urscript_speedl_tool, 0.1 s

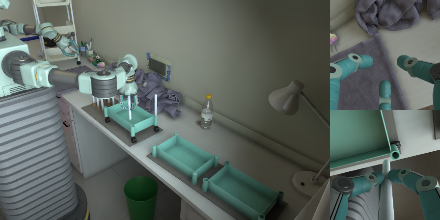R -168 712 1228, 0 100 0, -5 0 -100, 8, tips 0 -10 146, 12 6 147, -11 6 146. L -589 623 1800, 49 74 46, 68 0 -73, 39, tips 0 28 147, 24 -14 147, -24 -14 147. Base. Camera 1699, 1 51 86, 100 -2 0

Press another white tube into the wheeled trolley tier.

speedl(in_tool([0.008, 0.010, 0.007, 0.00, 0.00, 0.00]), a=5) # right
rq_move(255) # right
set_thumb([0.000, 0.000, 0.000]) # right
set_index([0.000, 0.000, 0.000]) # right
set_middle([0.000, 0.000, 0.000]) # right
speedl(in_tool([0.000, 0.003, -0.001, 0.00, 0.00, 0.00]), a=5) # left
rq_move(183) # left
set_thumb([0.000, 0.000, 0.000]) # left
set_index([0.000, 0.000, 0.000]) # left
set_middle([0.000, 0.000, 0.000]) # left
set_base([0.000, 0.000, 0.00])
